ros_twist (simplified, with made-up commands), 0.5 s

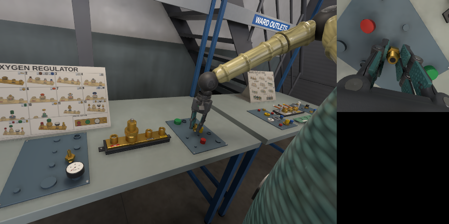R 580 -311 944, 0 1 -100, 94 35 1, 25. Camera 181 255 1334, 66 -60 -45, -61 -78 14

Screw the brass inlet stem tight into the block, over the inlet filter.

twist: {linear: {x: 0.048, y: 0.183, z: 0.131}, angular: {x: 0.00, y: -0.01, z: 1.08}}
gripper: {position: 0.014}
